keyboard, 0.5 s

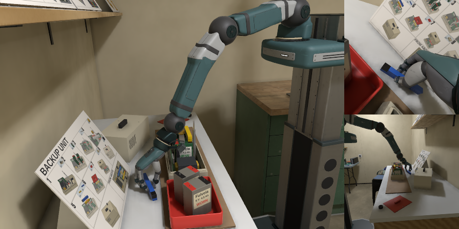R -105 564 819, 3 99 -12, -95 -1 -31, 10, tips 15 33 124, 21 58 126, 4 59 126. Camera 587, -2 35 94, 100 5 0

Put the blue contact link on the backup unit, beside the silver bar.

> d5 r67 w9 x10
